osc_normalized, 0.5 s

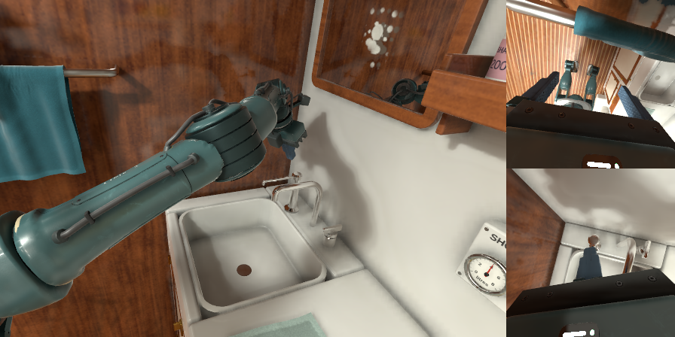R 402 -789 1053, 20 -48 -85, -90 -43 4, 0. L 415 -36 1257, 0 0 -100, 0 -100 0, 110. Camera -198 -414 1374, 81 -36 -47, -37 -93 7

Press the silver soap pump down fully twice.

[0.004, -0.188, -0.167, -0.049, -0.057, -0.145, 0.98, 0.000, 0.000, 0.000, 0.000, 0.000, 0.000, -1.00]
